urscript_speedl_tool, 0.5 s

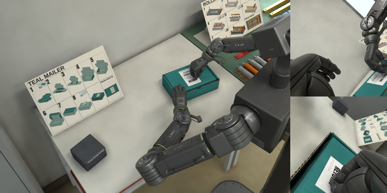R 204 1304 1229, -5 100 -1, -93 -5 -35, 0, tips 12 37 104, 17 43 106, 3 40 105, -10 42 103, -23 44 92. L 109 1211 1022, 0 71 71, 0 71 -71, 66, tips 12 0 104, 18 -78 105, 3 -78 105, -10 -78 103, -23 -80 90. Base. Camera 1391, -4 76 65, 100 5 0

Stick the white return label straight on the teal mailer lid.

speedl(in_tool([0.011, 0.081, -0.032, -0.02, 0.01, 0.02]), a=5) # right
rq_move(253) # right
set_thumb([-0.001, -0.019, 0.006]) # right
set_index([0.001, 0.020, 0.006]) # right
set_middle([0.000, 0.020, 0.005]) # right
set_ring([-0.002, 0.018, 0.002]) # right
set_little([-0.006, 0.015, 0.004]) # right
speedl(in_tool([-0.001, 0.000, 0.000, 0.00, 0.00, 0.00]), a=5) # left
rq_move(47) # left
set_thumb([0.000, 0.000, 0.000]) # left
set_index([0.000, 0.000, 0.000]) # left
set_middle([0.000, 0.000, 0.000]) # left
set_ring([0.000, 0.000, 0.000]) # left
set_little([0.000, 0.000, 0.000]) # left
set_base([0.000, 0.000, 0.000])
